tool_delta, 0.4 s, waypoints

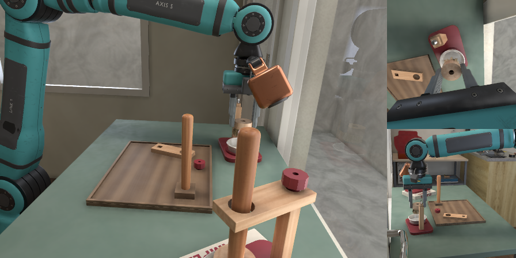R 130 207 640, 0 100 0, 100 0 -4, 43. Camera 299, 1 34 94, 100 -4 0

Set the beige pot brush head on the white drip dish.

R500501508500500500494
